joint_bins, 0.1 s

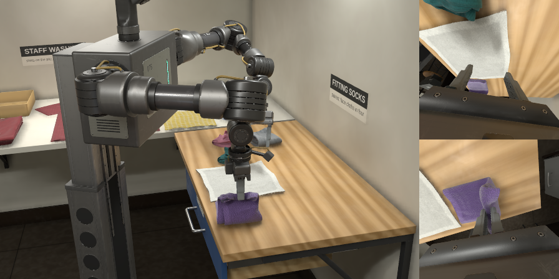R joints 91 3 -111 113 -70 -7 -1, 388 -37 897, 0 1 -100, 33 -94 -1, 10. L joints 94 71 -118 126 -49 2 54, 372 325 919, 3 -42 -91, 100 6 0, 70. Torso joints 784. Base. Camera 677 -1340 1608, -26 89 -37, 96 27 -3

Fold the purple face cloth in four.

129 120 126 125 127 130 133 12 128 128 128 128 128 128 128 163 128 128 128 128
